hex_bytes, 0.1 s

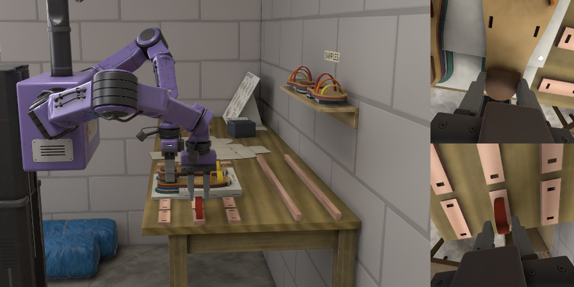R -47 452 1397, 0 100 0, 100 0 7, 30. L -144 460 1625, 0 100 0, 8 0 -100, 49. Base. Camera 520, 0 21 98, 100 0 0

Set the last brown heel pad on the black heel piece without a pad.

7FF7FF808800800800AD58028028048008008009CC800800800
